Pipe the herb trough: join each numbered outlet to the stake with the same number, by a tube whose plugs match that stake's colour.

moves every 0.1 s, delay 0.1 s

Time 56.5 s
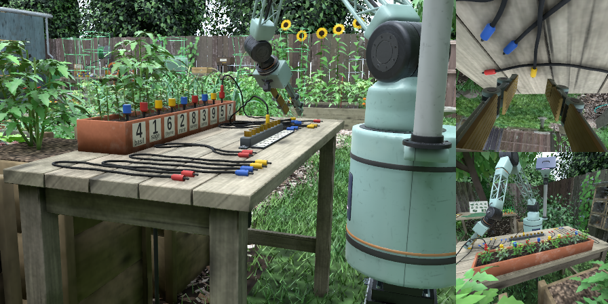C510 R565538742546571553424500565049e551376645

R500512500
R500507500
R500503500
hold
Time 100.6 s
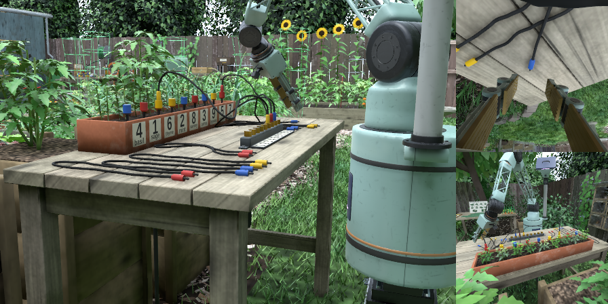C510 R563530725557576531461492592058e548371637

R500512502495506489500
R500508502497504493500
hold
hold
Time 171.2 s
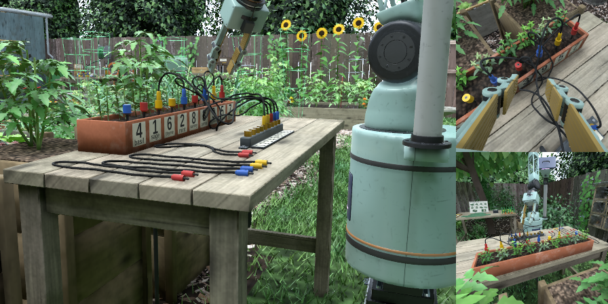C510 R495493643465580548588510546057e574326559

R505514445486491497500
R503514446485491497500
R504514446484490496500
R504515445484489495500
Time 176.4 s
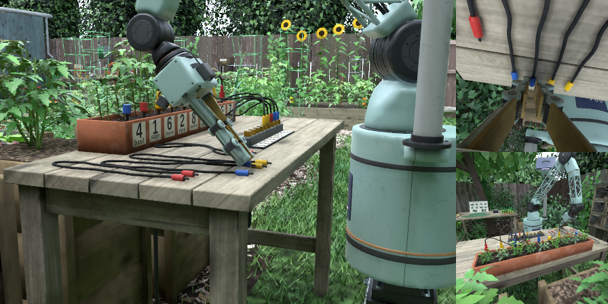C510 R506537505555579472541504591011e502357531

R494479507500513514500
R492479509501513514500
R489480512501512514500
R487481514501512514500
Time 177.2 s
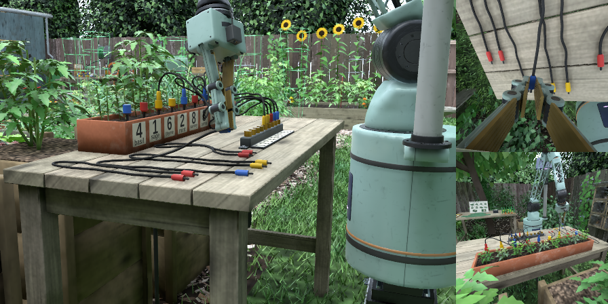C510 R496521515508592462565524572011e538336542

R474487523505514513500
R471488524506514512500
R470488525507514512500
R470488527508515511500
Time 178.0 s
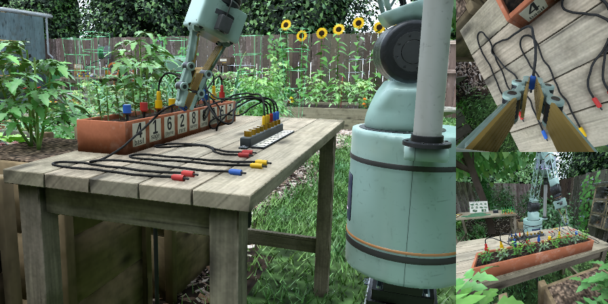C510 R473511539464593488581537544011e558328541

R495489534513515503500
R502489534513515501500
R508491533514516499500
R515492532513516497500
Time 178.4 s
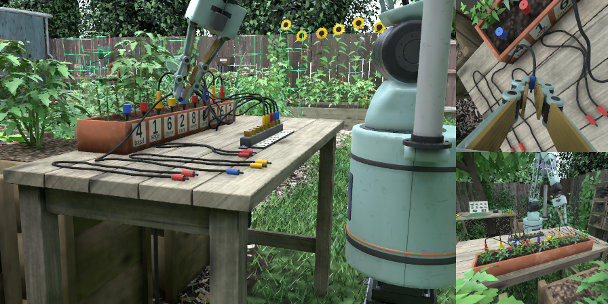C510 R471507552460591509588535533011e562327539

R521491531512516496500
R527492531512516494500
R532493530511517493500
R536495530510517492500
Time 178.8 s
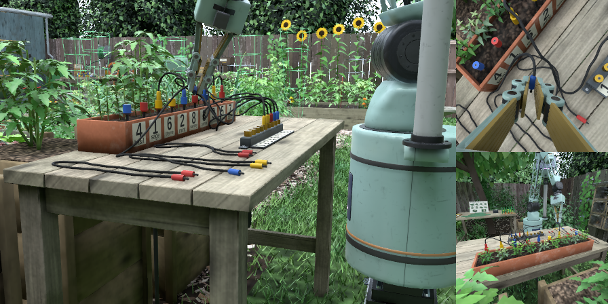C510 R480503567470590532595526517011e566326536

R538497530509517491500
R538500531508517490500
R538503531508517490500
R536508532508517490500
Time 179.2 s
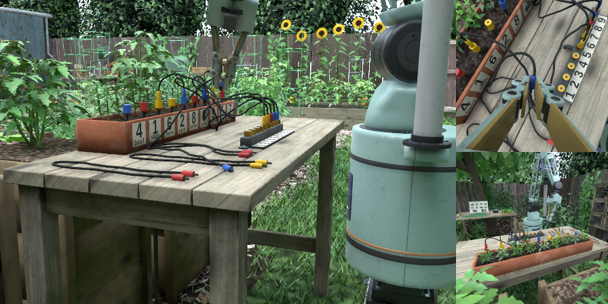C510 R499502582492587548599513492011e564326538

R534511532509517490500
R531516531509517491500
R527519530508517491500
R521523529508516492500
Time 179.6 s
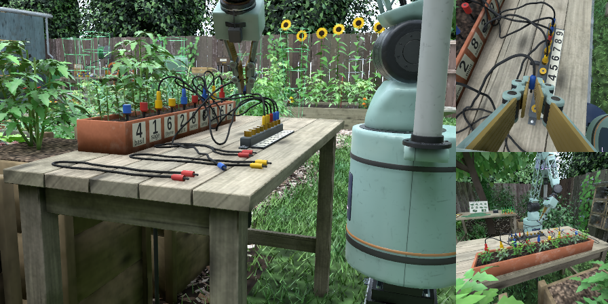C510 R513506594513583555596504472011e553330541

R516526526508515493500
R510528521508512495500
R505529517507510497500
R501527511505508498500
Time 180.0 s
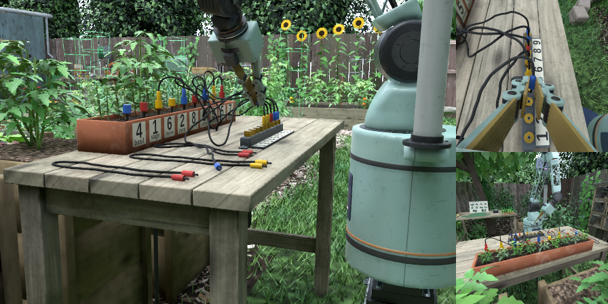C510 R521517605534575557587499451011e528341550

R498522506503506499500
R498512502
hold
hold
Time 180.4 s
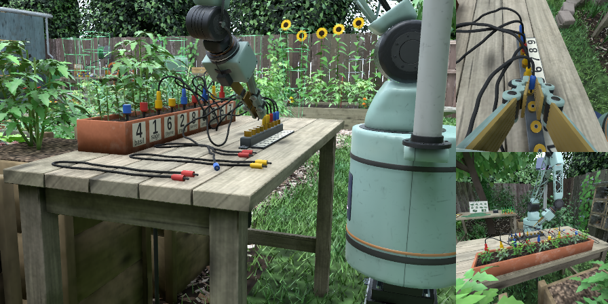C510 R521526609541570558582499443011e512351554

hold
hold
hold
hold
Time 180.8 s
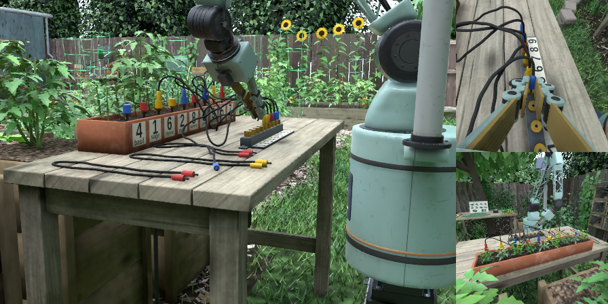C510 R521526609540571558582500443011e513351554

R502502502504500498500
R503504505507500495500
R502507505509500494500
R502507504509500494500
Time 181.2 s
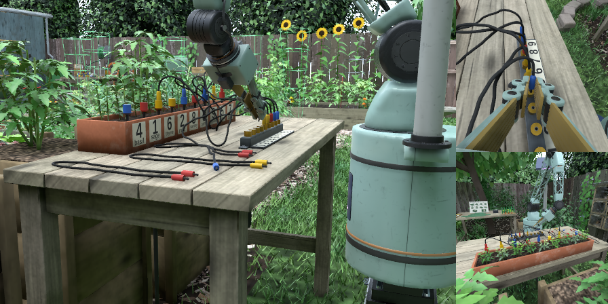C510 R522527610543566562582500443011e504357553

R501506502506500495500
R501505501504500497500
hold
hold
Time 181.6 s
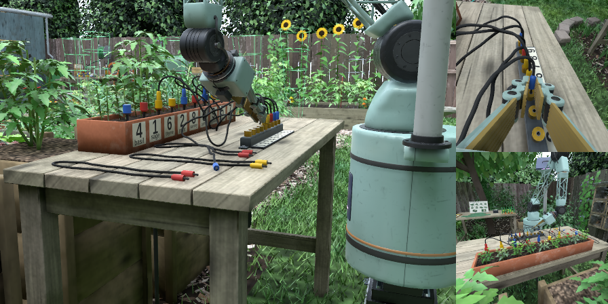C510 R522529611547558567582500443011e496363552

hold
hold
R501502500
R501504501
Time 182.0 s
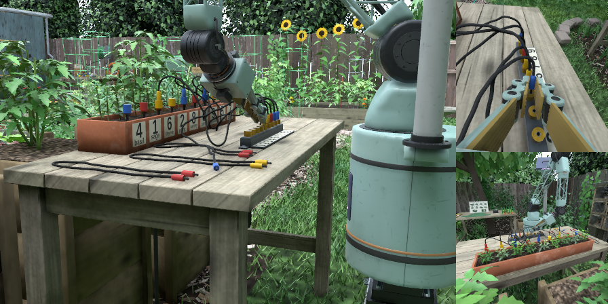C510 R522529611547557567582500443011e496364552

R500505501
R500505501
R500504500
hold
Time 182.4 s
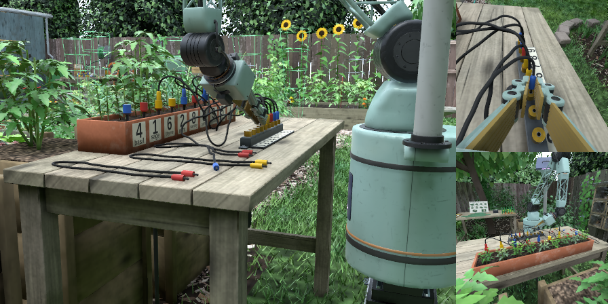C510 R523531611547557568582500443011e494366552

hold
R499502498496500503500
R498501496493500504500
R497501495492500505500
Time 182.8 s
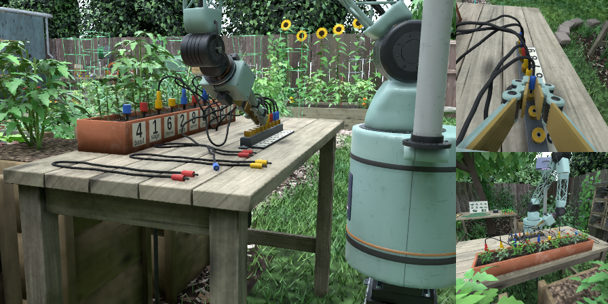C510 R523531611547558567582500443011e495364553

R496501494492500505500
R496502494492500505500
R496502495492500506500
R497503496
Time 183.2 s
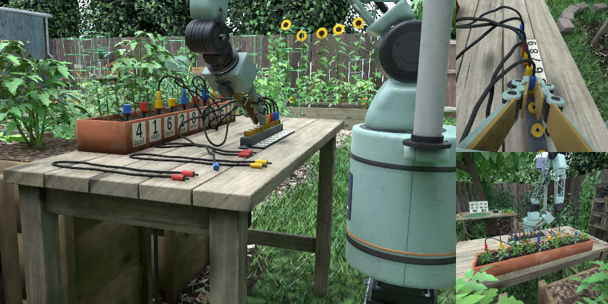C510 R522530610542567561582500443011e504357555

hold
hold
hold
hold
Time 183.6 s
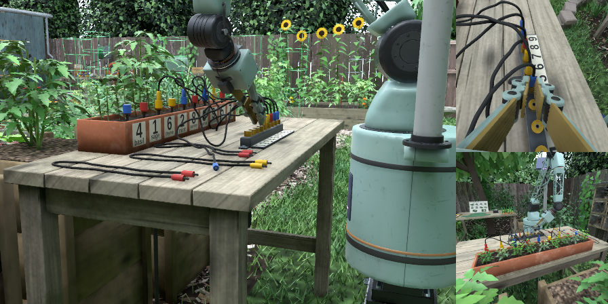C510 R521530609541570559582500443011e507355555

hold
hold
hold
hold
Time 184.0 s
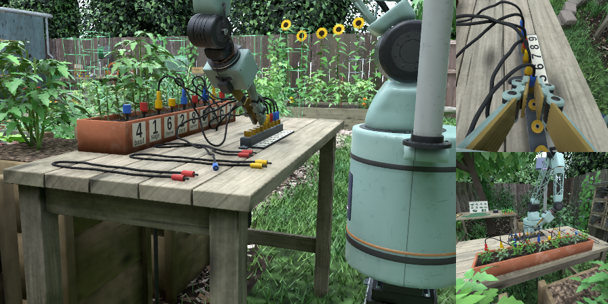C510 R521530609541570559582500443011e507355555

R499507499
R499510499
R500514500497500502500
R501518501
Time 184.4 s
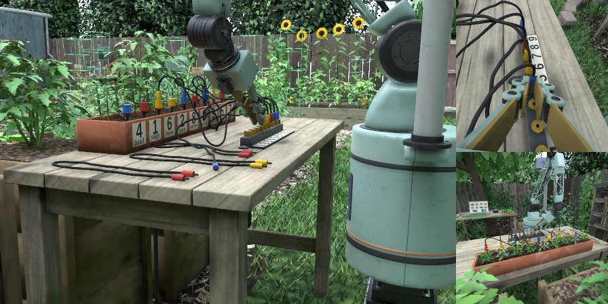C510 R521530609541569560582501443011e506356554

R501517501
R501513502495501502500
hold
hold
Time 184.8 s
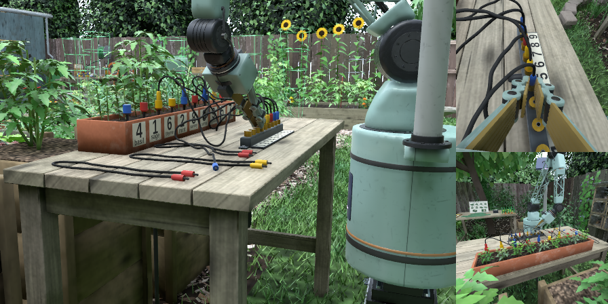C510 R521532609541570559582500443011e505356556

R501507501498500501500
R500503500499500500500
R500501500
R500500500
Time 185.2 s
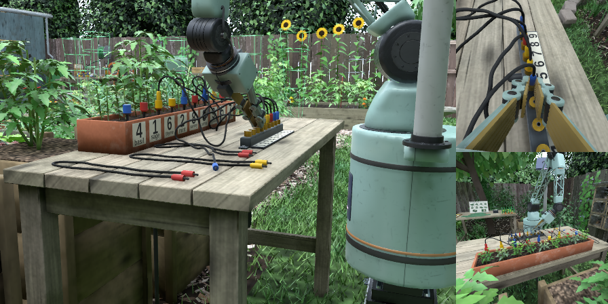C510 R521532609541570559582500443011e505357555

hold
R500500500
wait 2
R500500500500500500516
hold
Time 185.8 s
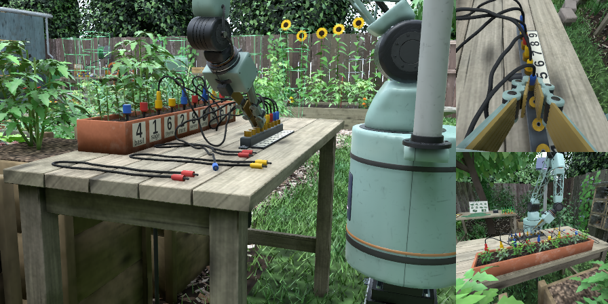C510 R521532609540571558582500443011e506356556

hold
hold
hold
hold
R499497498
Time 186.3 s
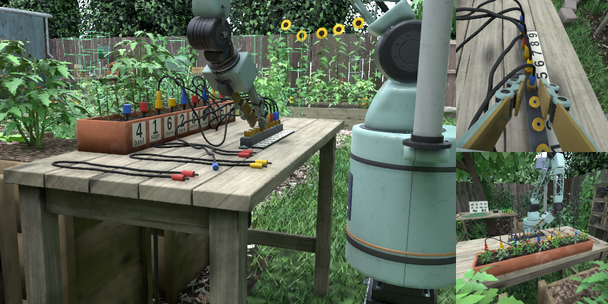C510 R521532609540571558582500443027e506356556

R496493494
R492486488
R487479482
R486473476500499501500
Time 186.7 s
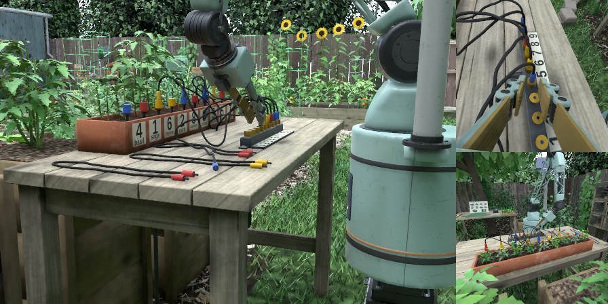C510 R518526604540571558582500443027e511351550

R485471472499496502500
R485473467498494504530
R484479462497492506500
R482486457496490508500
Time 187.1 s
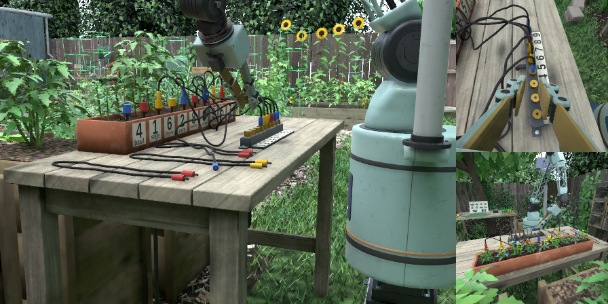C510 R512516592532574559586504449027e522343541

R480492454494488509500
R478497452492487509500
R476500451491487509500
R474503452490486509500
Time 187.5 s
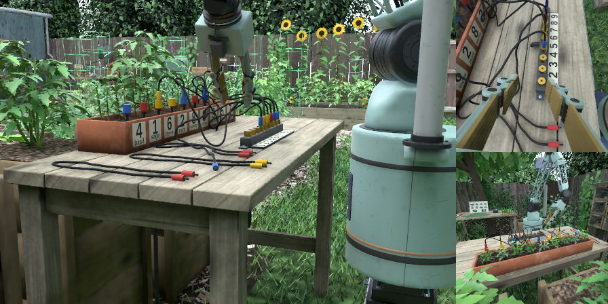C510 R501512568508582557594513468057e540335526

R472505452489486510500
R472506453487487510500
R471508453486487509500
R471509454485486508500
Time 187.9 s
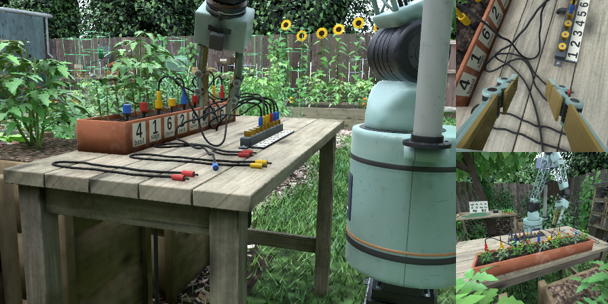C510 R491514550489588547596522482057e546332522

R471511453484486507500
R475512454483487506500
R478515455482488504500
R484516459482489502500
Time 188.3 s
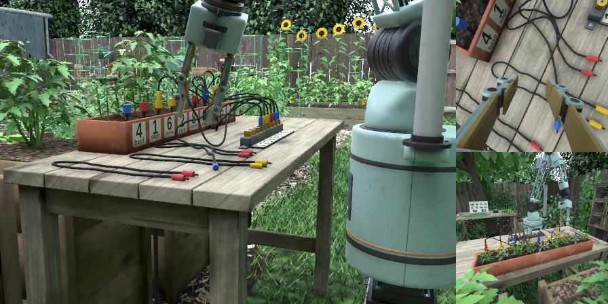C510 R478520528473594522596528497057e547332520

R490517464481489500500
R497517468480490498500
R503516473479492496500
R508515479480493495500
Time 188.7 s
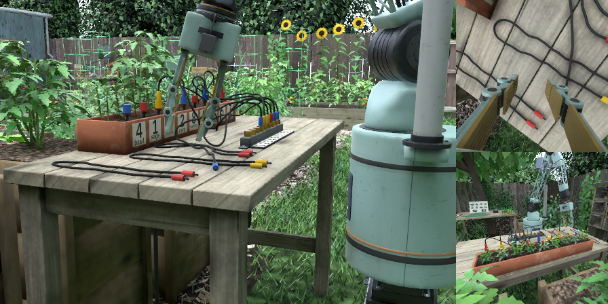C510 R476527515474596498596526502057e541334523

R513515486481493493500
R518513492481493492500
R522510497481494491500
R524507499481495491500
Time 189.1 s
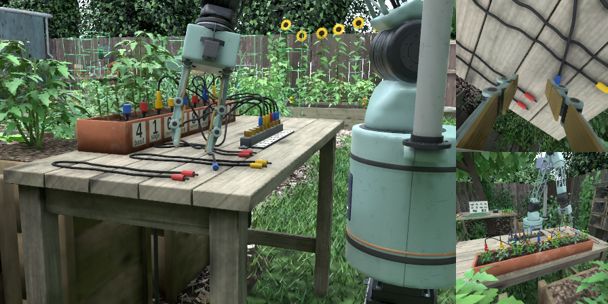C510 R482532509485594471598518506057e531339532

R522505502482496491500
R519504504482496491500
R515502504483497491500
R509502504485498492500
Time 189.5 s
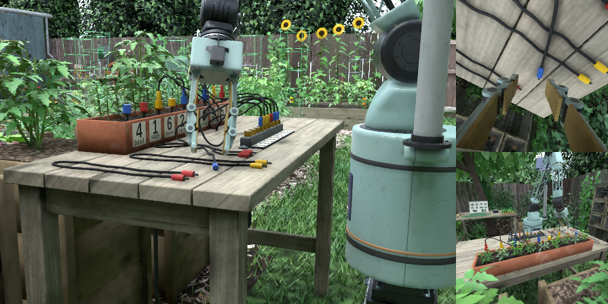C510 R491534510499583445599507509057e516348552

R505501504486498493500
R501500504488499495500
R500500503491499496500
R500500501494499497500
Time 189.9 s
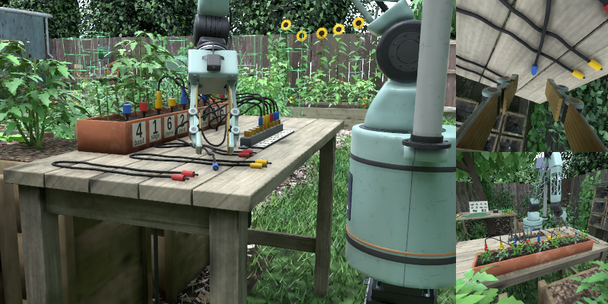C510 R492534512505574432600502510057e509355561

hold
hold
R501506498507501501470
R501513497514501502500
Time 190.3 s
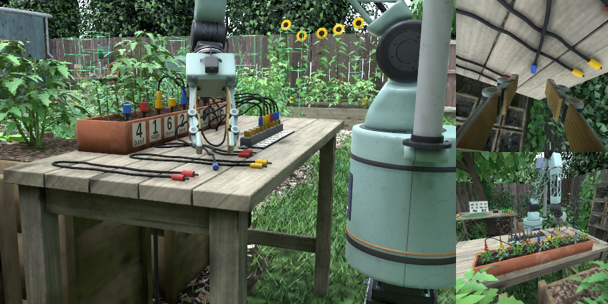C510 R492535512507573432599500510057e506357563

R502514496517501502500
R500513498516501501500
R500509498510500501500
R500505499505500501500
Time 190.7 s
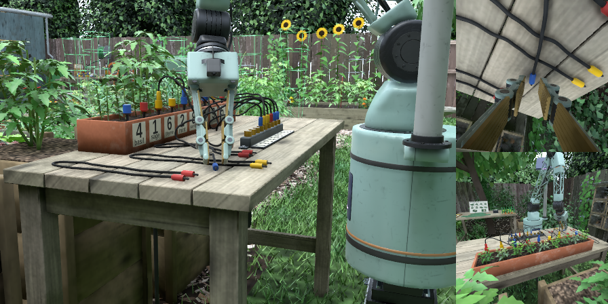C510 R492540510505585447600500509027e509353552

hold
R500500500
hold
R500500500499500500473
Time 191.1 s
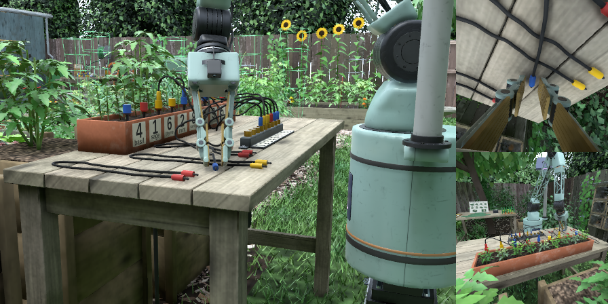C510 R492541510504586449600500509027e510352550

hold
hold
hold
hold
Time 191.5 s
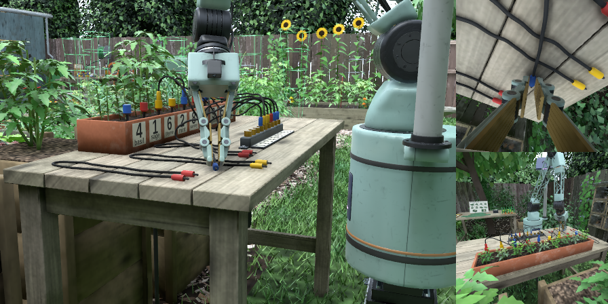C510 R492541510504586449600500509012e510352550

hold
hold
hold
R499490500502499503500
R498478500505498506500
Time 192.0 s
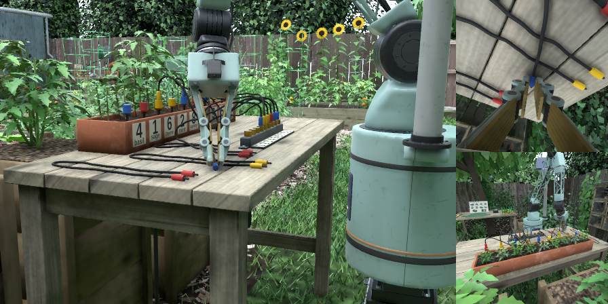C510 R492541510504586449600501509011e510352550

R495469502507497510500
R489466504508496512500
R484463508509497513500
R479464511510498515500
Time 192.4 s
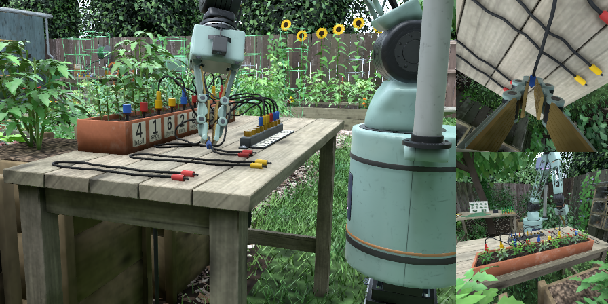C510 R489527512493591458598515515011e529340544

R475466516511500516500
R473469520512501515500
R473472524514502514500
R472476527515503513500
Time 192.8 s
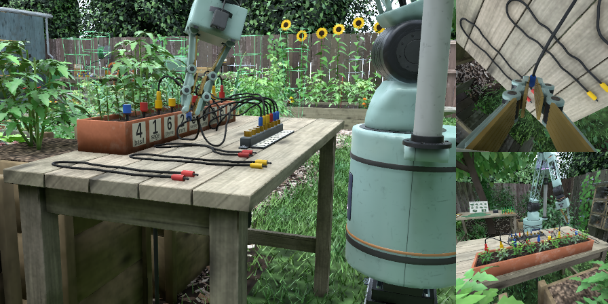C510 R478512519473592473592533520011e552330538

R471477531516503512500
R471478533518503511500
R470479534519504510500
R468479534519504508500
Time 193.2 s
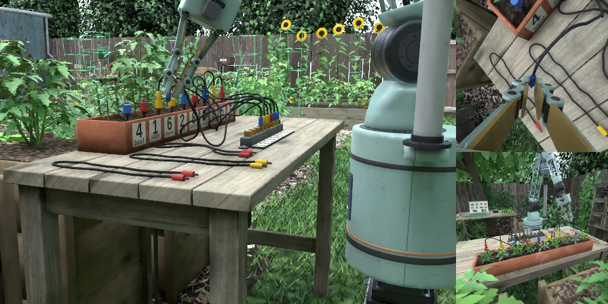C510 R465503533457590496587542525011e563327536

R468481534520504506500
R469483534521504503500
R468484532521505501500
R468489529520507500500
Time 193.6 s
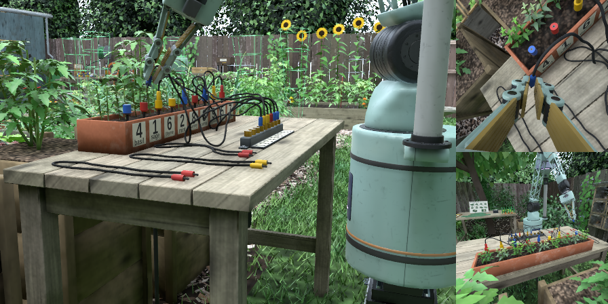C510 R452496547452585522586540533011e561327533

R470495526520507498500
R472500523519507495500
R474508519518508493500
R478516515516508491500
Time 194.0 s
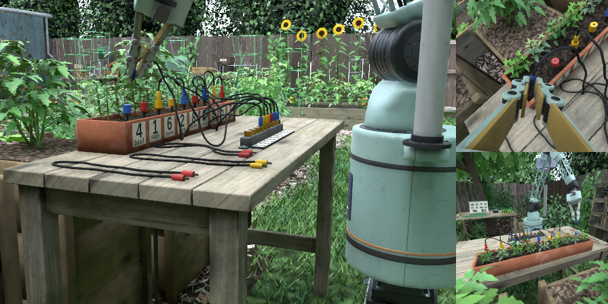C510 R439494558461579547591526533011e546332528

R484521509514507490500
R490524505512506490500
R495523501510504492500
R498519500507503493500
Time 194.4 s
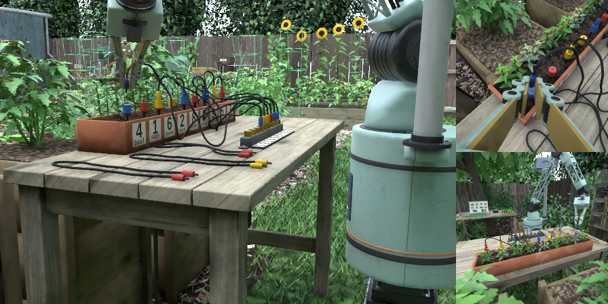C510 R433504562479572566597504526011e518347519

R500510499
hold
hold
hold
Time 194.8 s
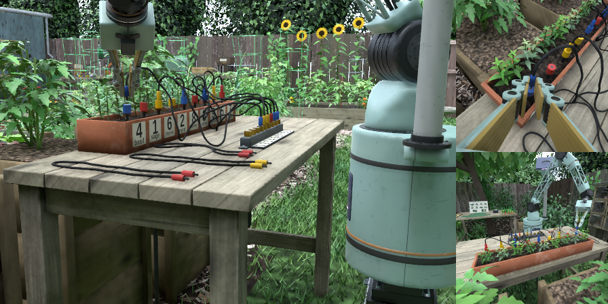C510 R433506562482571568597500524011e514350517

R500504500507500501500
R500507500514500503500
R500508497517500504500
R502507496516500504500
